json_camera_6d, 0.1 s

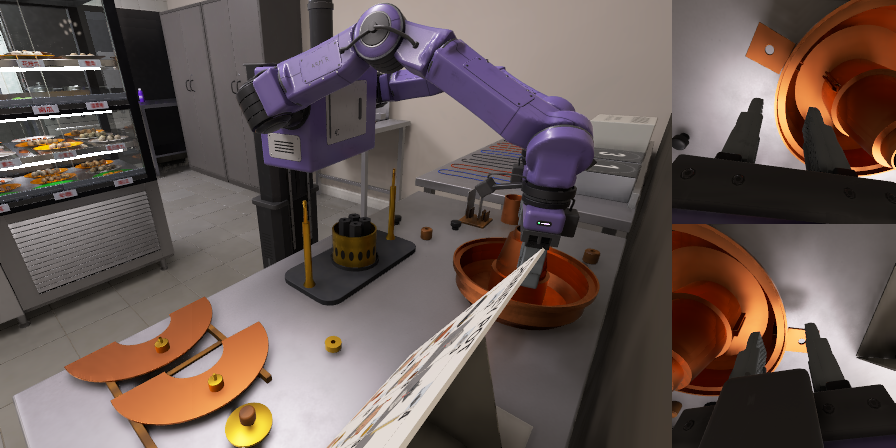R 319 79 575, 2 91 41, -44 38 -82, 42. L 427 -16 777, 2 91 42, -43 38 -82, 42. Base. Camera 455, -2 -91 -41
{"right": {"position": [0.319, 0.079, 0.575], "rotation": [0.899, 0.167, -0.405, -0.437, 0.378, -0.816], "gripper": 0.042}, "left": {"position": [0.427, -0.016, 0.777], "rotation": [0.900, 0.162, -0.403, -0.434, 0.383, -0.815], "gripper": 0.042}, "base": [0.000, 0.000, 0.000]}

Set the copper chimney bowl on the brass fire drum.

{"right": {"position": [0.320, 0.095, 0.584], "rotation": [0.899, 0.166, -0.405, -0.437, 0.378, -0.816], "gripper": 0.042}, "left": {"position": [0.429, 0.000, 0.786], "rotation": [0.901, 0.162, -0.403, -0.434, 0.383, -0.815], "gripper": 0.042}, "base": [0.000, 0.000, 0.000]}
